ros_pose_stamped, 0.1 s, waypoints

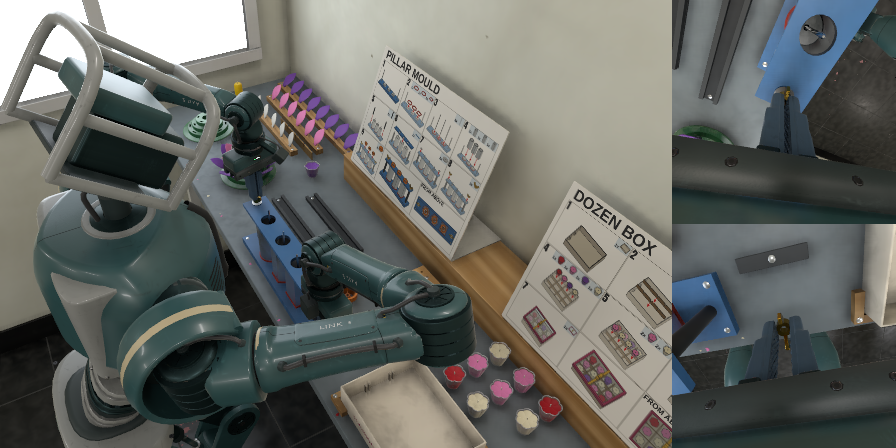R 316 -70 75, 1 0 -100, 2 -100 0, 13. L 332 300 148, 1 0 -100, -97 -24 -1, 3. Base. Camera -9 -725 992, 35 66 -66, 88 -48 -1
right_pose: {position: {x: 0.3159, y: -0.0702, z: 0.0755}, orientation: {x: 1.000, y: 0.011, z: 0.005, w: 0.001}}
right_gripper: {position: 0.0130}
left_pose: {position: {x: 0.3323, y: 0.2995, z: 0.1483}, orientation: {x: -0.789, y: 0.615, z: -0.003, w: 0.002}}
left_gripper: {position: 0.0026}
base: {forward: 0.0000, left: 0.0000, turn_left: 0.000}

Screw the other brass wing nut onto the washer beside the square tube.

right_pose: {position: {x: 0.3228, y: -0.0339, z: 0.1723}, orientation: {x: 0.961, y: 0.278, z: 0.002, w: -0.001}}
right_gripper: {position: 0.0000}
left_pose: {position: {x: 0.3325, y: 0.2998, z: 0.1465}, orientation: {x: -0.784, y: 0.620, z: 0.002, w: 0.002}}
left_gripper: {position: 0.0000}
base: {forward: -0.0004, left: 0.0008, turn_left: 0.000}
